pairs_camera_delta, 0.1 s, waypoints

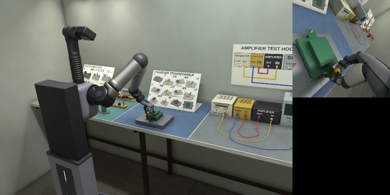R 23 115 1646, 5 94 35, 97 3 -23, 17, tips 12 23 104, 20 52 105, 6 53 105, -9 35 48. Base. Camera 766, -6 -94 -35

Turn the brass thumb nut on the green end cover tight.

position x=+0 y=+1 z=-1 rotation rx=+2.9 ry=+55.7 rz=+20.6 grip=-15 thumb thumb_x=+5 thumb_y=+25 thumb_z=-9 index index_x=-2 index_y=-10 index_z=-4 middle middle_x=-1 middle_y=-10 middle_z=-5 ring ring_x=+0 ring_y=+1 ring_z=-1 | base forward=+0 left=+0 turn_left=+0.0
